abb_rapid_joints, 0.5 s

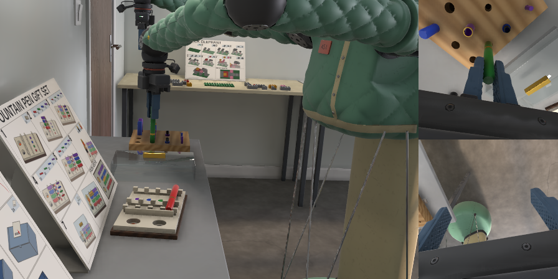R joints 127 93 -114 116 -86 103 -137, 551 -633 304, 0 0 -100, -34 -94 0, 110. L joints 96 11 -103 102 93 -77 -79, 652 -182 137, 1 0 -100, -19 98 0, 14. Torso joints 646. Camera 1089 1123 422, -42 -87 -25, -91 42 5
T_ROB_R: MoveAbsJ [127.2,93.4,-113.8,115.7,-86.4,102.6,-136.9], vmax, fine, tool0;
T_ROB_R: g_MoveTo 110.0;
T_ROB_L: MoveAbsJ [95.9,10.9,-103.5,101.9,92.5,-76.7,-78.7], vmax, fine, tool0;
T_ROB_L: g_MoveTo 13.9;
Set_torso [646.2];

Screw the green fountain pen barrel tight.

T_ROB_R: MoveAbsJ [127.2,93.4,-113.8,115.7,-86.4,102.5,-136.9], vmax, fine, tool0;
T_ROB_L: MoveAbsJ [94.7,11.1,-102.9,101.8,91.8,-76.9,-139.8], vmax, fine, tool0;
T_ROB_L: g_MoveTo 0.0;
Set_torso [647.5];
